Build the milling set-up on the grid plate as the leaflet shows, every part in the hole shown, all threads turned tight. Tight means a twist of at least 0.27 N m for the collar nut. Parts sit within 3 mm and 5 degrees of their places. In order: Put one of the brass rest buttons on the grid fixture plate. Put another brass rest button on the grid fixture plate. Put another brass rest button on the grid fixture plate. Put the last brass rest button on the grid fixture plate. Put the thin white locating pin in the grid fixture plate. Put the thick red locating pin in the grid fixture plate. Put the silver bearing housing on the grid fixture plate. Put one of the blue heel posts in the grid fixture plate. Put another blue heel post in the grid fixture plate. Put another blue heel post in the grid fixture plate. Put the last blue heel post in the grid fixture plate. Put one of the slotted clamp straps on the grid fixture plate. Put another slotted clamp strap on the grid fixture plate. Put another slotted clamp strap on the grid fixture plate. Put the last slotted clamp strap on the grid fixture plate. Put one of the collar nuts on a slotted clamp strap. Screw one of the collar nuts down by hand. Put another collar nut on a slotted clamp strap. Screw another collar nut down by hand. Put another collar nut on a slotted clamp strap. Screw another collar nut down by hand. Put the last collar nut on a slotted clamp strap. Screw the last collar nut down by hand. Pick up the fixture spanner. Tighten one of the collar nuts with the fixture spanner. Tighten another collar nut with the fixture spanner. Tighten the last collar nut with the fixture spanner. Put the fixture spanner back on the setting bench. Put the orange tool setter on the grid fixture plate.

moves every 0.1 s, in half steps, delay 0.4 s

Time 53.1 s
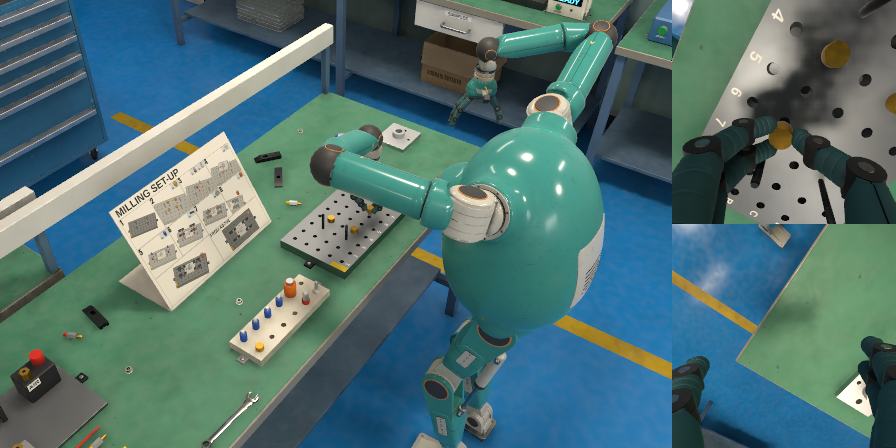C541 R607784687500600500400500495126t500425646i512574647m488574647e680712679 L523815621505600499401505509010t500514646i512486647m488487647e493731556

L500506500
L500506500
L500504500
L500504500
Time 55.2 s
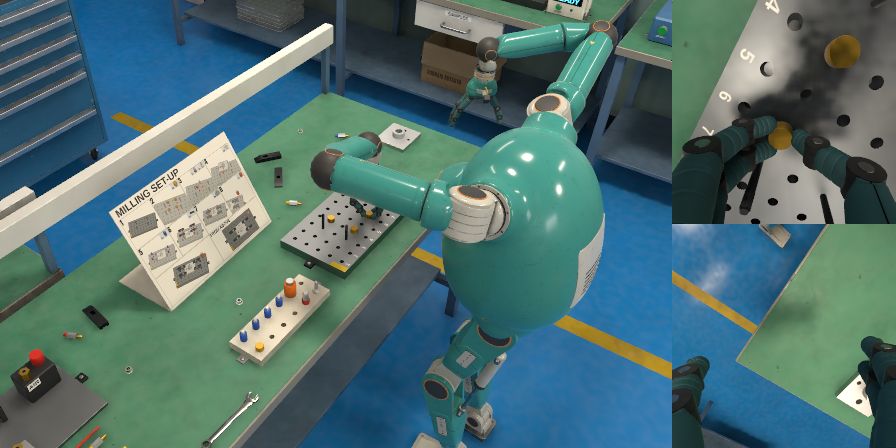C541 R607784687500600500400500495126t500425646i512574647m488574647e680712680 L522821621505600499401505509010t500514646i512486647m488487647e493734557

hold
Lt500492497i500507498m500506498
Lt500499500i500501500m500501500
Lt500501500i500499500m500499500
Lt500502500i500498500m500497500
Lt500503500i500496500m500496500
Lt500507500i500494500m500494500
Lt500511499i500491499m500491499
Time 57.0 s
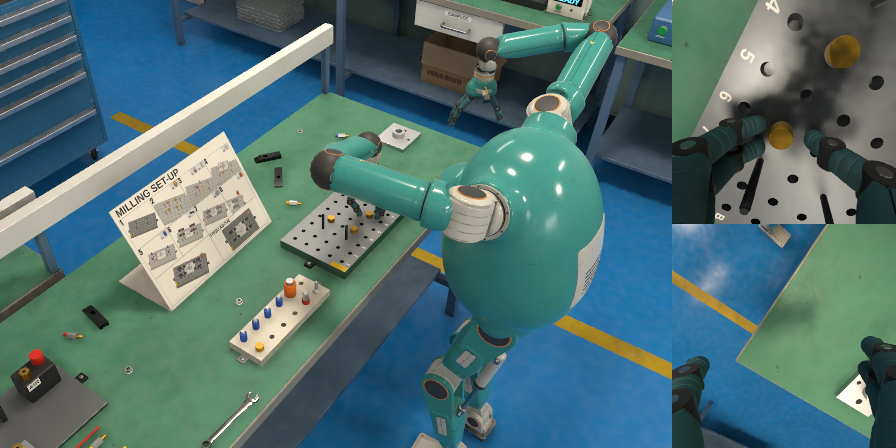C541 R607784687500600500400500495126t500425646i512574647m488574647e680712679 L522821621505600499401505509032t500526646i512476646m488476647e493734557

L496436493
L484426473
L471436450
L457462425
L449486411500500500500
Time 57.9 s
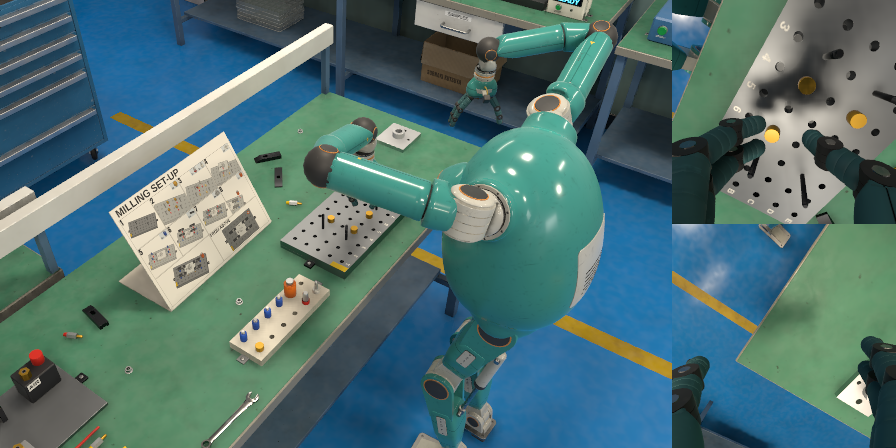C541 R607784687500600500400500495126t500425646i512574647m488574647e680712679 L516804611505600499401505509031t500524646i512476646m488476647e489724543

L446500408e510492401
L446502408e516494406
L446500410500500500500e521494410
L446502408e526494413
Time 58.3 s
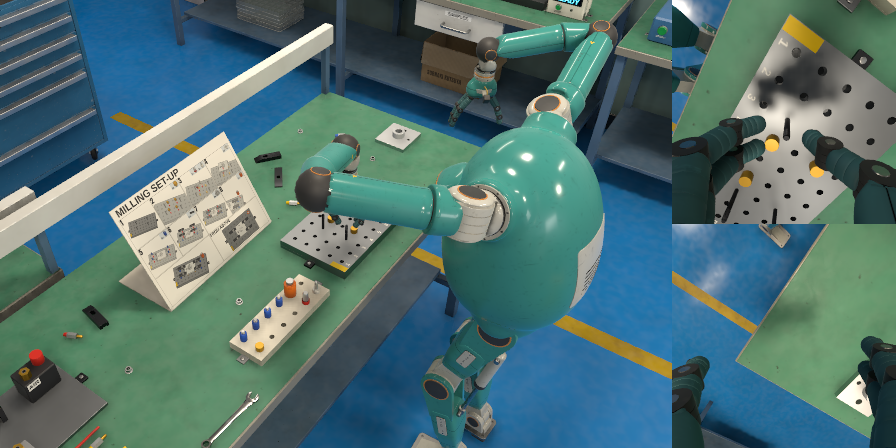C541 R607784687500600500400500495126t500425646i512574647m488574647e680712679 L504803590505600500401505509031t500524646i512476646m488476647e486721520

L446500408
L446498408
L446500408
L446500408
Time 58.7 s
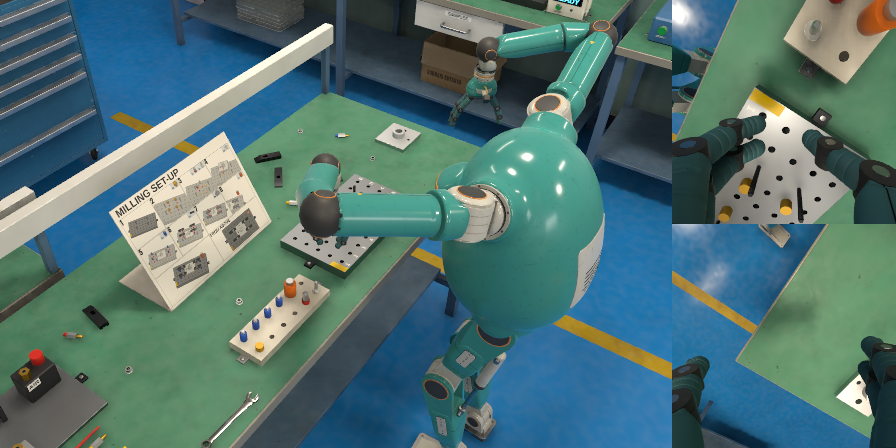C541 R607784687500600500400500495126t500425646i512574647m488574647e680712680 L492803569505600500401505509031t500524646i512476646m488476647e490720498

L446500410
L446500410500500500500
L446500410
L446500410
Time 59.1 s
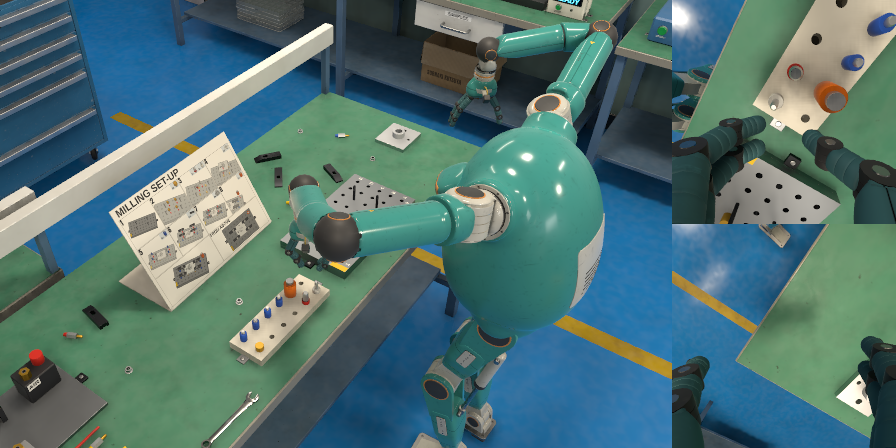C541 R607784687500600500400500495126t500425646i512574647m488574647e680712679 L480803548505600500401505509031t500524646i512476646m488476647e498719481

L446500408
L446506410
L447520413
L455536426
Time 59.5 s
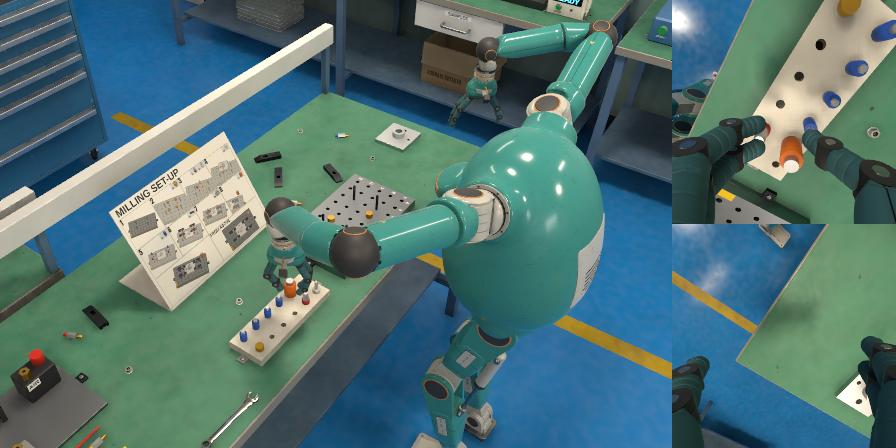C541 R607784687500600500400500495126t500425646i512574647m488574647e680712679 L468803528505600500401505509031t500524646i512476646m488476647e505718471

L471550452
L485550477e485508513
L496528493
hold
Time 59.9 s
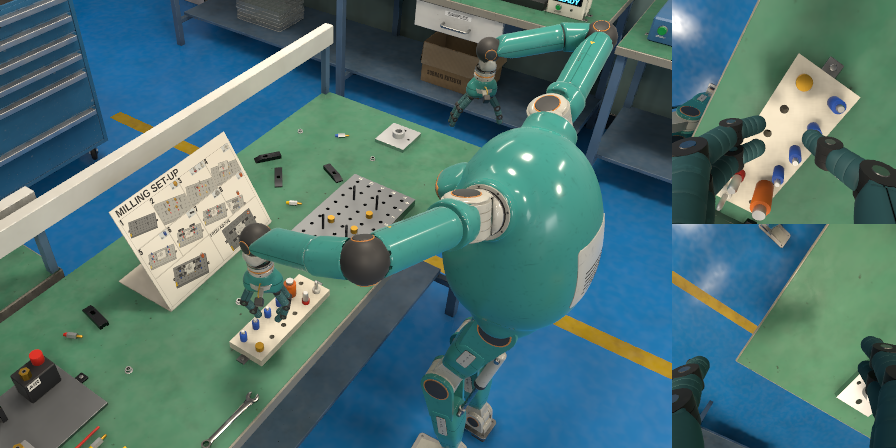C541 R607784687500600500400500495126t500425646i512574647m488574647e680712679 L456805508505600500401505509031t500524646i512476646m488476647e509718467

hold
hold
L498516501500504500500
L496532501
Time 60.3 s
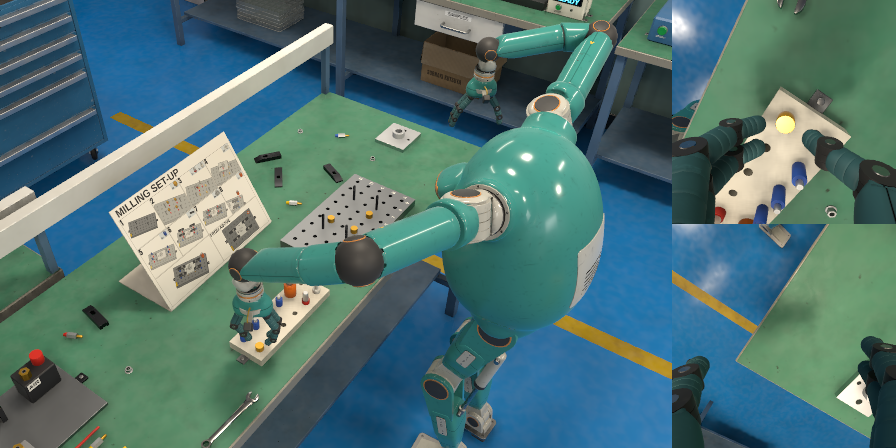C541 R607784687500600500400500495126t500425646i512574647m488574647e680712680 L451814501505600500401505509031t500524646i512476646m488476647e506720469

L498536501500502500500
L500530500
L500518500
hold
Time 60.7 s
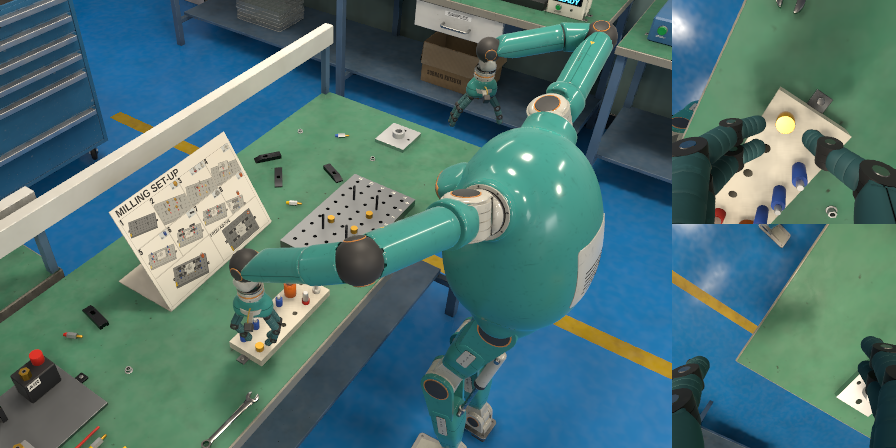C541 R607784687500600500400500495126t500425646i512574647m488574647e680712679 L451816501505600500401505510031t500524646i512476646m488476647e506721469

hold
Lt500495500i500504500m500504500
Li500505500m500505500
Lt500495500m500505500
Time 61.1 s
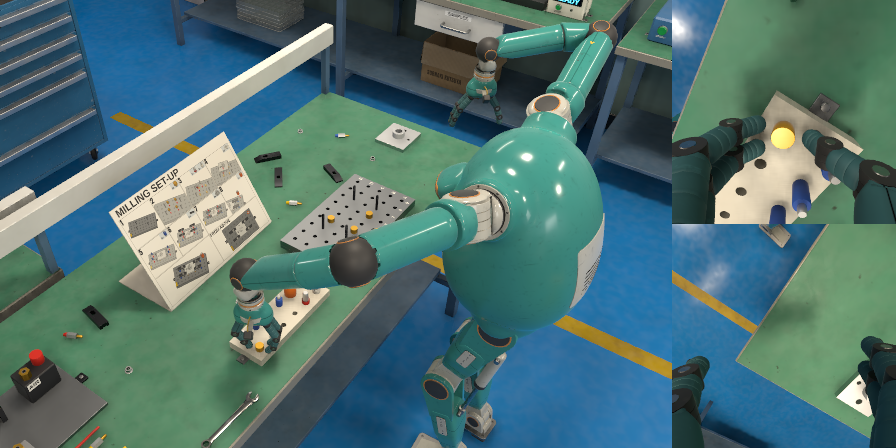C541 R607784687500600500400500495126t500425646i512574647m488574647e680712680 L451822501505600499401505511031t500524646i512476646m488476647e504723470

Lt500495500i500505500m500505500
Lt500495500i500505500m500505500
Lt500495500i500505500m500505500
Lt500494500i500505500m500505500
Lt500500499i500501500m500505500
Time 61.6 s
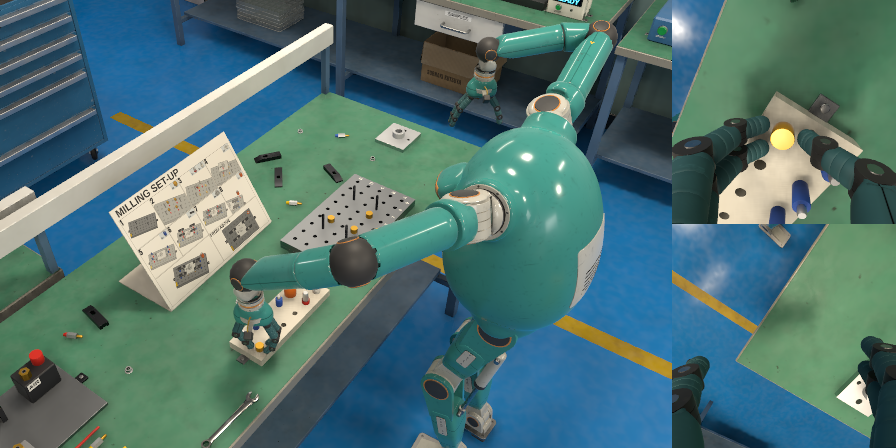C541 R607784687500600500400500495126t500425646i512574647m488574647e680712679 L451822501505600499401505511022t500520646i512480646m488480647e504723470

Lt500495498i500503499m500503499
Lt500490495i500507497m500506497
Lt500487495i500508497m500507497
Lt500490496i500507497m500506497
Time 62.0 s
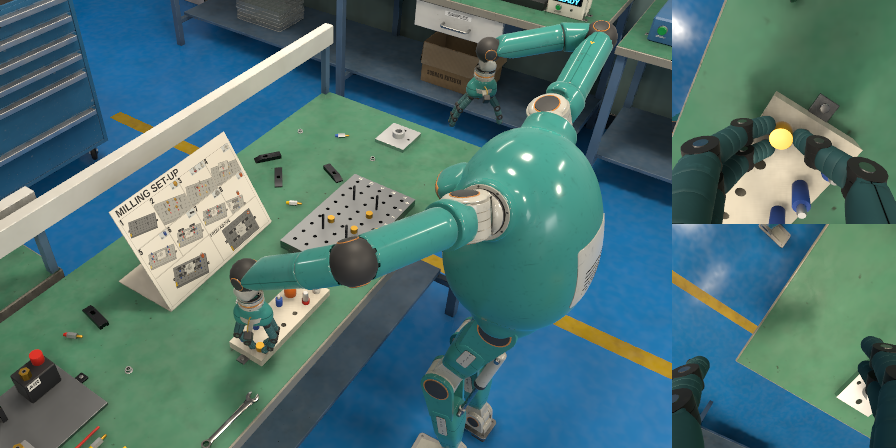C541 R607784687500600500400500495126t500425646i512574647m488574647e680712679 L451822501504600500401505511013t500515646i512485647m488485647e504723470

hold
hold
L500490500i500508497m500507497
L500480500t500490496
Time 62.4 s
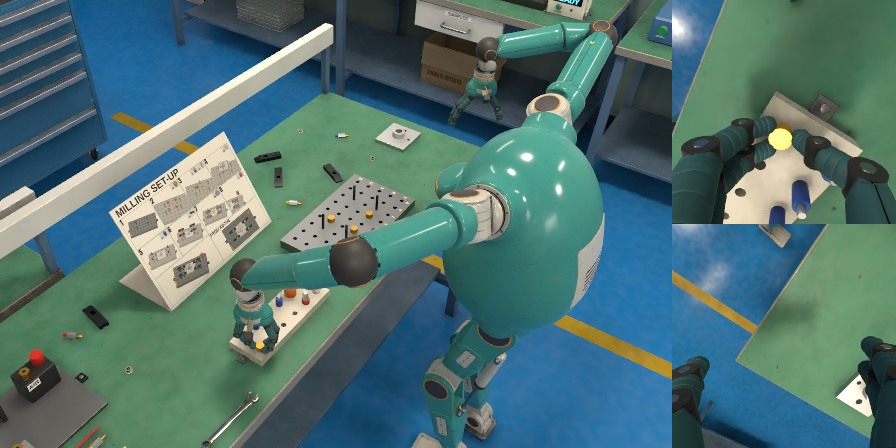C541 R607784687500600500400500495126t500425646i512574647m488574647e680712680 L451822501505600500401505511011t500514645i512485647m488486646e504723470

L500476500
L500474500
L501460502t500489496
L503444503i500509497m500508498
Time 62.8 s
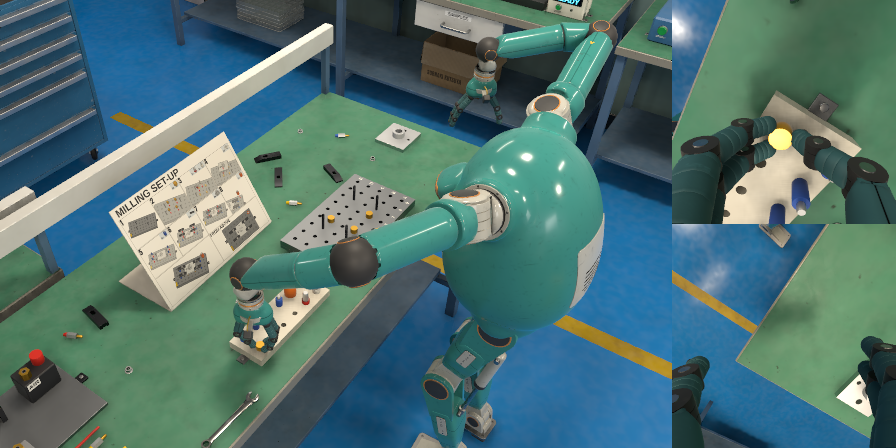C541 R607784687500600500400500495126t500425646i512574647m488574647e680712680 L451821501505600500401505511011t500514645i512485646m488486646e504723470

L508430521
L519430544m500508497
L529450571m500509497
L536476587t500488495i500510496
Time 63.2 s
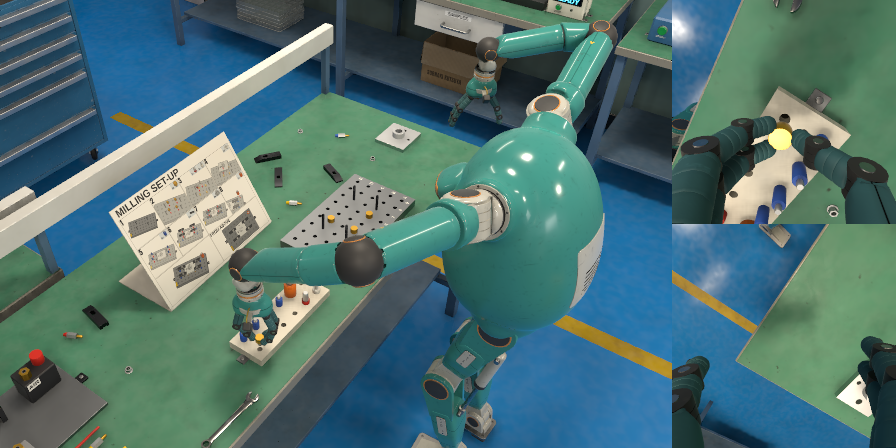C541 R607784687500600500400500495126t500425646i512574647m488574647e680712679 L451813501504600499401504511011t500514645i512485646m488486646e506721468

L538492595
L538498595
L540500594m500509496e470500538
L541500596e467498545
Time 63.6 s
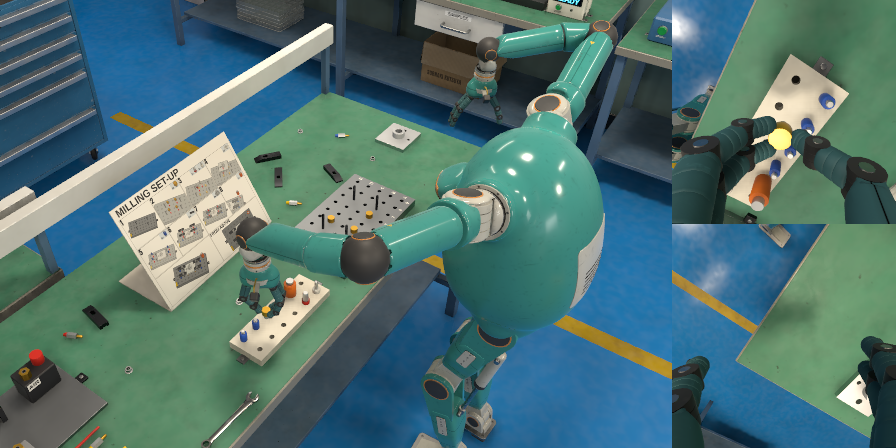C541 R607784687500600500400500495126t500425646i512574647m488574647e680712679 L456800513504600500401504511011t500514645i512485646m488486646e509717467

L541500596e467502549
L540500594e466504554
L540502594e466504560
L538502595e466506568
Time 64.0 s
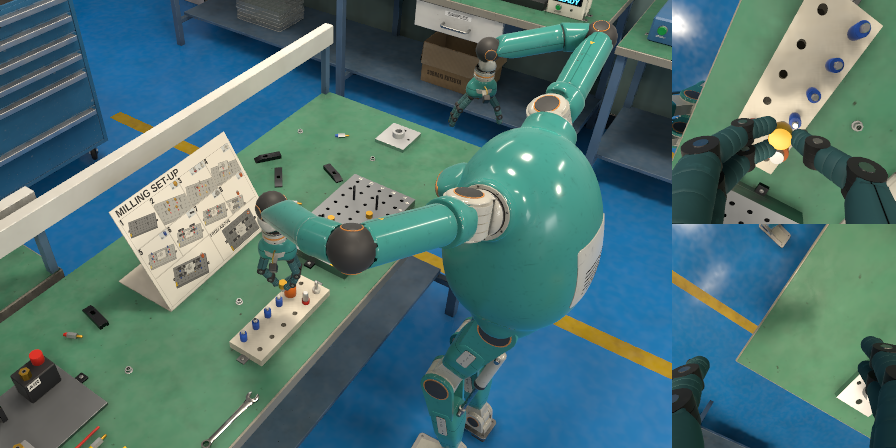C541 R607784687500600500400500495126t500425646i512574647m488574647e680712680 L465800534504600499401504511010t500514645i512486646m488486646e503718474

L539496597e470504574
L540500594e473504577
L541500596
L539498597
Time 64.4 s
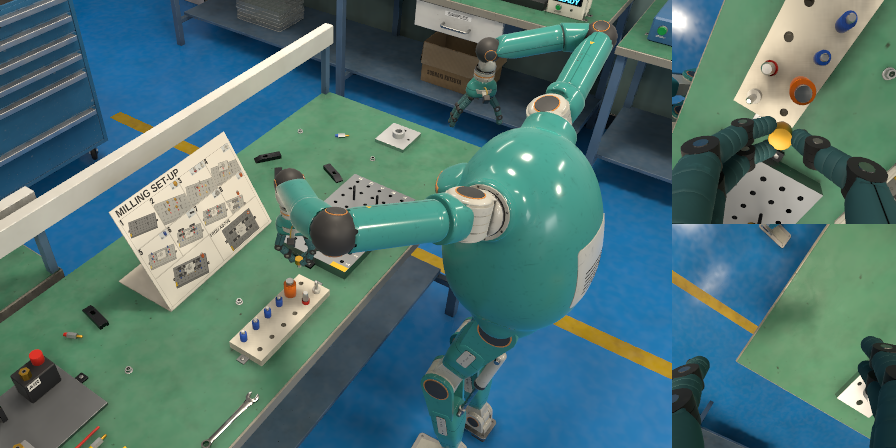C541 R607784687500600500400500495126t500425646i512574647m488574647e679712680 L474800556505600499401505511010t500514645i512486646m488486646e495718486

L538500595500498500500
L540500594
L540498594
L538500595e502502593
